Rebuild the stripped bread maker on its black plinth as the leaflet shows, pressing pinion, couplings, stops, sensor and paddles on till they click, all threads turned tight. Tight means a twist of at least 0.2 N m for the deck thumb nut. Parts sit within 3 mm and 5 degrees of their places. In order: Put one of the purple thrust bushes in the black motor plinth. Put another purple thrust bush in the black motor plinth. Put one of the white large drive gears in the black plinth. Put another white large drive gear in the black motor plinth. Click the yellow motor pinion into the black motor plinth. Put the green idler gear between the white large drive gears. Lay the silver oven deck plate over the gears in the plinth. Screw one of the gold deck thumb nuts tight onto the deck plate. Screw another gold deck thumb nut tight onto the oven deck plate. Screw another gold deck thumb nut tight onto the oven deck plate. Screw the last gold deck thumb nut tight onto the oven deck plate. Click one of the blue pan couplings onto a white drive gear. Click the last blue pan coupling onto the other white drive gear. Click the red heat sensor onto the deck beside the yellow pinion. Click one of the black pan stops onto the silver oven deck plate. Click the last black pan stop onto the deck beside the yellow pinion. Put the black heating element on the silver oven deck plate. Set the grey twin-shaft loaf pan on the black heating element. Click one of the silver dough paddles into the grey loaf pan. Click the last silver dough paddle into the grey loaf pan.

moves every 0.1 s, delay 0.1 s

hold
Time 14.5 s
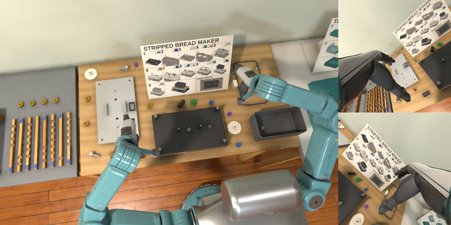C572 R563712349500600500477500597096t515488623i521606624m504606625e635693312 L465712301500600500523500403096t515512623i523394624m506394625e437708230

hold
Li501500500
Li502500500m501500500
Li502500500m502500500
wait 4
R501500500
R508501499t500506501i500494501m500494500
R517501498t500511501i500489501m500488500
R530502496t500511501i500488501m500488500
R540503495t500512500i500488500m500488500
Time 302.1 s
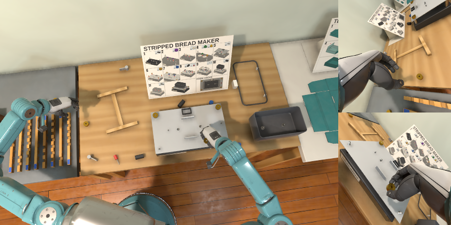C572 R544760307500600500460500591017t515529624i524562625m506559625e587725222 L385759340500600500424500434034t516478625i524429626m506429625e330723265

R544502505500502500500
R529506503
R515506502
R505503501t501510498m500498500
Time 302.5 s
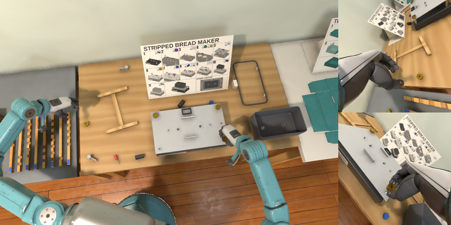C572 R560762309499600500461500592017t515529624i524562625m506559625e588725219 L385759340500600500424500434034t516478625i524429626m506429625e330723265

Rt501508498i499494498
hold
hold
hold
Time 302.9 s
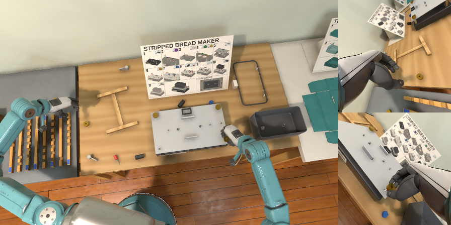C572 R561762309500600500462500592017t514528624i524561625m506560625e588725219 L385759340500600500424500434034t516478625i524429626m506429625e330723265

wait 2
R500501501
R500502502
R500503502
R500504501
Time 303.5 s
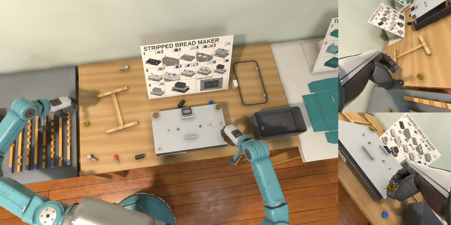C572 R561763310500600500462500592017t514528624i524561625m506560625e588725219 L385759340500600500424500434034t516478625i524429626m506429625e330723265

R500505500
R500506500
R500505500
R500505500
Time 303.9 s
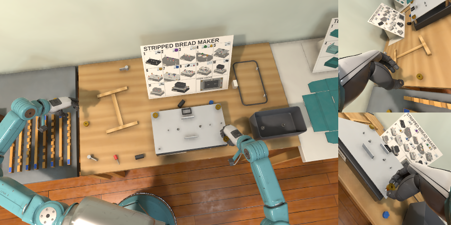C572 R561765310500600500462500592017t514528624i524561625m506560625e588726219 L385759340500600500424500434034t516478625i524429626m506429625e330723265

R500505500
R500505500
R500505500
R500505500
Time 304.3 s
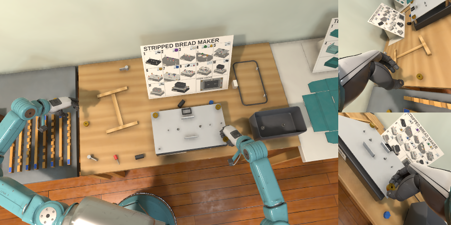C572 R561767310500600500462500592017t514528624i524561625m506560625e588727219 L385759340500600500424500434034t516478625i524429626m506429625e330723265

R500504500
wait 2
Rt501505499i499497499m500499499
Rt500501500i500500501m500500501
Rt500499500i500501500m500501500
Rt500498500i500502500m500502500
Rt500498499i500502499m500502499
